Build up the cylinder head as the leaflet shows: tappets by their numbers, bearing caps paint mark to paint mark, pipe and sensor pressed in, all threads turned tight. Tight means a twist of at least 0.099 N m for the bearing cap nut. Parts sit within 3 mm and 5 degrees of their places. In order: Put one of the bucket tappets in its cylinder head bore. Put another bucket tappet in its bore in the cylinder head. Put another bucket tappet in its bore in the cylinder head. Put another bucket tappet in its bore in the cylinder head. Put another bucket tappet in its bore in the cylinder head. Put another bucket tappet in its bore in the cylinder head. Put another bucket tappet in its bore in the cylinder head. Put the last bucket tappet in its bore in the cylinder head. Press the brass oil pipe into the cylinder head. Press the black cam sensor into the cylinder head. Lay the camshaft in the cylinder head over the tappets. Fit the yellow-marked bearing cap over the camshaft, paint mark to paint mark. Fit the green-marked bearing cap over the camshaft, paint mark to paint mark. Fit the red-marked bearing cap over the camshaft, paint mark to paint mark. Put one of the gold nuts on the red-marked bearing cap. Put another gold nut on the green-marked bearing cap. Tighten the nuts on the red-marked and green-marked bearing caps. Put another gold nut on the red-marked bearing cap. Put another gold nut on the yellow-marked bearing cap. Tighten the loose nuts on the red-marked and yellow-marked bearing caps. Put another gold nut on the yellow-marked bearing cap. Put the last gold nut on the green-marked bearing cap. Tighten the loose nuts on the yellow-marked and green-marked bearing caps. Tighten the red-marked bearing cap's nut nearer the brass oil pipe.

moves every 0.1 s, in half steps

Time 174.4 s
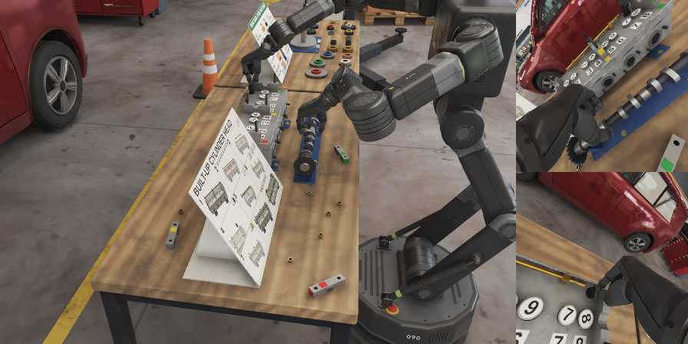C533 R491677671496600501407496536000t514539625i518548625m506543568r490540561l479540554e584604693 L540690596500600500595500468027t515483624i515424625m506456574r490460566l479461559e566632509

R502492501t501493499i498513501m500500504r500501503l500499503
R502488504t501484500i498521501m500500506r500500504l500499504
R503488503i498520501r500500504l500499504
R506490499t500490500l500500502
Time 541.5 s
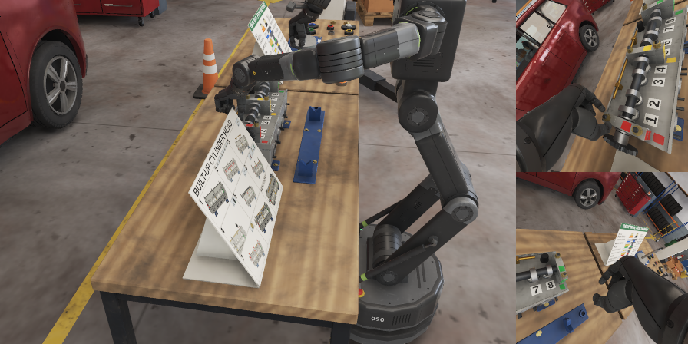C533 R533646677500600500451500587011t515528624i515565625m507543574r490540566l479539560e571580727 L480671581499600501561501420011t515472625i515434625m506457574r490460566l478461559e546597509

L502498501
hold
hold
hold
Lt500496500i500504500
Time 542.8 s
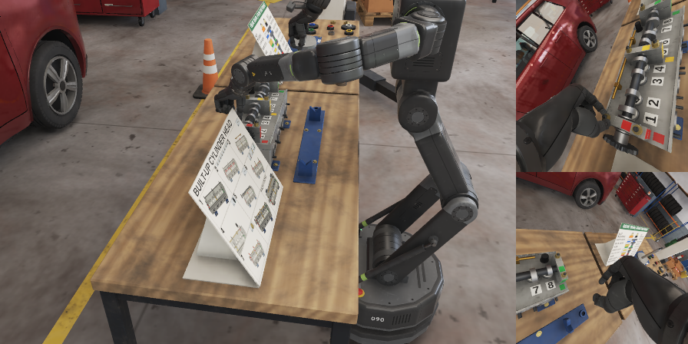C533 R533646677500600500451500587011t515528624i515565625m507543574r490540566l479539560e571580727 L480671581500600500556500417001t515465624i517442625m506457573r490460565l479461558e545598509

L502498501500542500500t501488496i501510496m500500497r500500497l501500497
L503496503500550500500m500500497r500500497
L505496504500546500500m500500497r500500497l501500498
L503496503500530500500m500500497r500500497l500500498
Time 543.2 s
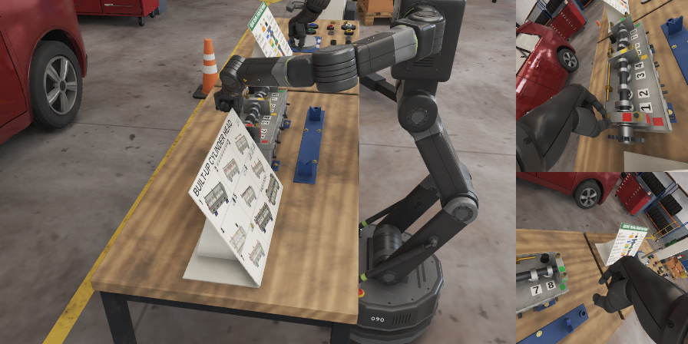C533 R533646677500600500451500587011t515528624i515565625m507543574r490540566l479539560e571580727 L480671581500600500526500404001t517465624i516442625m507457569r490460561l479461555e544603512

L503496503
Lt498489497m500500497r500499497l500500498
Lt498487496i502513496m500500497l500499498
L503496503500502500500t498483494i503516494m500500497r500499498l500499498
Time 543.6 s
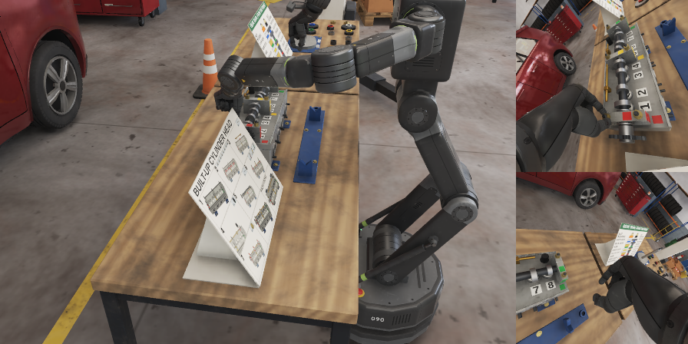C533 R533646677500600500451500587011t515528624i515565625m507543574r490540566l479539560e571580727 L480671581500600500524500403001t517465624i516442625m507456566r490460558l479460553e543604512

L503498503500514500500t498481493i503519492m500499498r500499498
L503498503500524500500t499479492i504521491m500499498l500499499e492502514
L503496503500518500500t499477491i505523490r499499499l500499499
Li504523490m500499499r499499499
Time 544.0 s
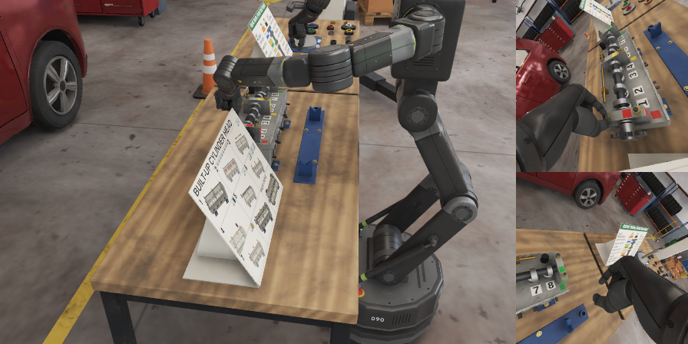C533 R533646677500600500451500587011t515528624i515565625m507543574r490540566l479539560e571580727 L480671581500600500513500401001t518465624i516443625m507455563r490458556l478459552e542604514

Lt497477491r499498499l500499499
hold
L504498501499504502500
L497496500500512503500
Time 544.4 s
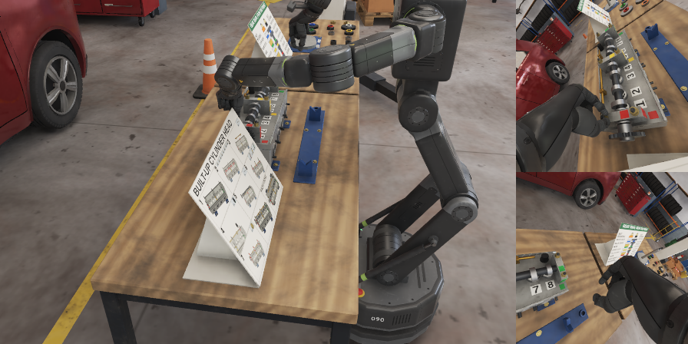C533 R534646677500600500451500587011t515528624i515565625m507543574r490540566l479539560e571580727 L482671581500600500510500401000t515464624i519446625m507455563r489457556l478458551e542604514

L493496502500520503500t501477490i501518491
L492496501500514500500
L492496501
L490496500500500503500
